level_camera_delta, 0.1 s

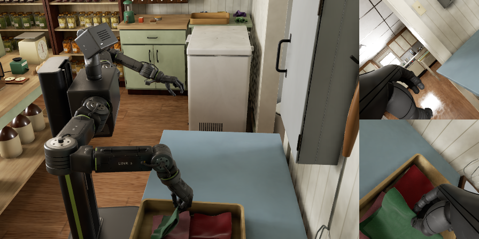R -27 791 879, -28 96 4, 95 28 -12, 1, tips 12 33 103, 20 47 105, 5 47 104, -9 36 47, -18 35 43. L -31 748 1706, 48 87 -14, -83 50 24, 34, tips 12 -16 104, 20 -62 106, 5 -63 105, -8 -34 55, -18 -33 50. Base. Camera 1675, -1 47 88, 100 3 0

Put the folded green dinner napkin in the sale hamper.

R506501499500500500499t501507498i500496499m500496498r500500500l501499501 L500500500500500500501t500500500i500499500m500500500r500500500l501501500 B500500500
